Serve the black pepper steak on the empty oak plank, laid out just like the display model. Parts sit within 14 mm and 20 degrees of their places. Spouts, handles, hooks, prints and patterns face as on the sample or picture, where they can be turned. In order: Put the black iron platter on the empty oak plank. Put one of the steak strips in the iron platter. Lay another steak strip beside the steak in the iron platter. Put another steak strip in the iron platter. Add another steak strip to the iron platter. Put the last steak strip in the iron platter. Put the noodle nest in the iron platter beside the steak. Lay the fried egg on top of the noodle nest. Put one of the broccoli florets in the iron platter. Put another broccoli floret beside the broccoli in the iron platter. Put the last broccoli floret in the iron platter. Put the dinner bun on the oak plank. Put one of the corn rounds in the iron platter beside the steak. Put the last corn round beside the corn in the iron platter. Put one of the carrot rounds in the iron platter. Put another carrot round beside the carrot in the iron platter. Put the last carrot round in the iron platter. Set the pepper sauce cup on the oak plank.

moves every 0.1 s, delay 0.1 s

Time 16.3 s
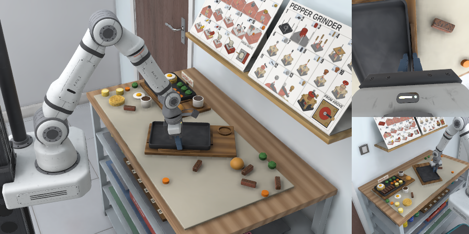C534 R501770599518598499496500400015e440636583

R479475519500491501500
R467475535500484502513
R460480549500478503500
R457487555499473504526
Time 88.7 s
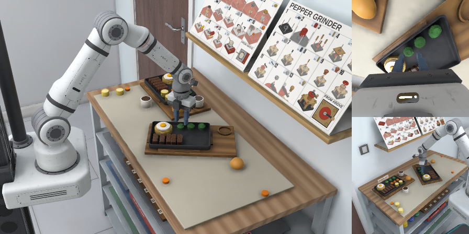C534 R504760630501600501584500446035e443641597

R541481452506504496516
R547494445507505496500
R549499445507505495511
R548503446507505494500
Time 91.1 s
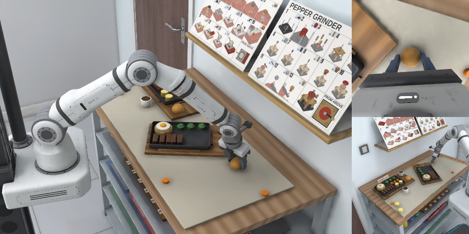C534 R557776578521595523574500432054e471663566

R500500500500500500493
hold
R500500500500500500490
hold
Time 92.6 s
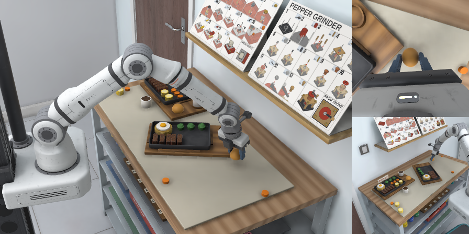C534 R556765583521595523574500432046e466657568

R483496550
R485508544
R490516527
R496518511
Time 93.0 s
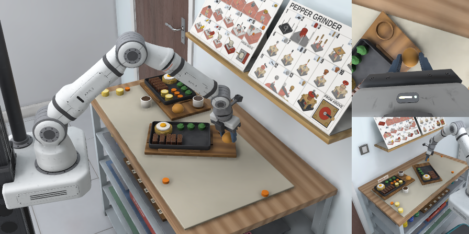C534 R549762603521595522574500432046e461652578

R499511501
hold
hold
R500500500
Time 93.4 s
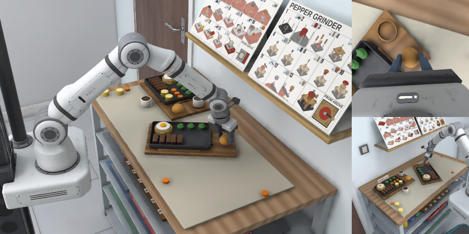C534 R548767605521595522574500432046e463654579

R501501500
R501507500
R501512499
R501514499
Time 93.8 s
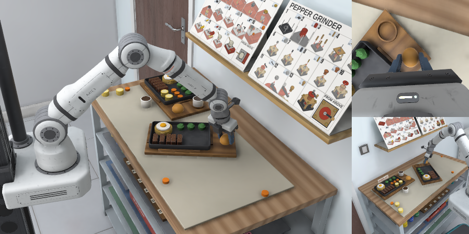C534 R549767605521595523574500432046e463655579

R501511499500500500511
R500506500
hold
hold
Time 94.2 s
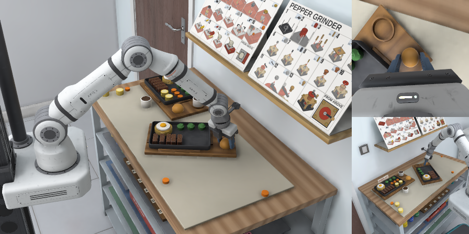C534 R549772605521595523574500432055e465657579

hold
hold
R498493498
R496484496
R493467492
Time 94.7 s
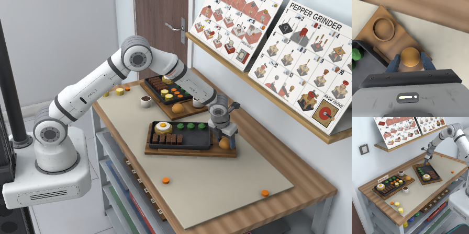C534 R548771605521595523574500433057e465657579

R487456492
R473458507500500501500
R458470526499500502500
R451484540498500502500
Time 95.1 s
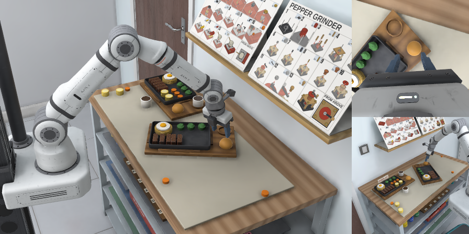C534 R541755605520595523574500432057e455646578

R450492545497500502500
R450497546497500503500
R450498547498500503500
R450500547498500503500
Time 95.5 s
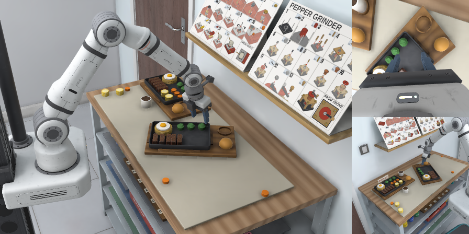C534 R520752624518597519574500432057e443638586

R451501547497500503500
R451502548497500503500
R451502548497500504500
R451503547497500504500
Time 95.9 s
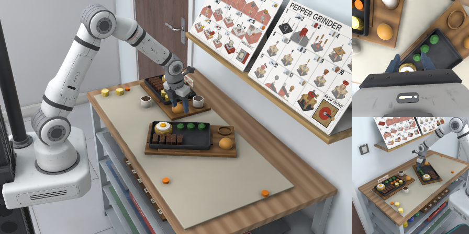C534 R500752644514598515573500432057e433635594

R452503548497500504500
R452504548497500503500
R451504548497500503497
R451504548497499504500
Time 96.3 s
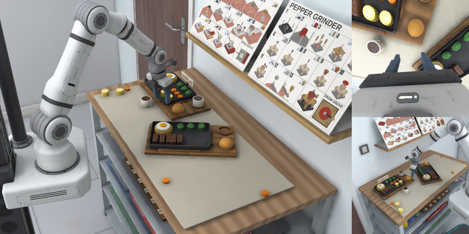C534 R481754663510599510573499432057e426635604

R452504548497499504500
R452505548497500503500
R451506548498500503500
R451506548498500503500
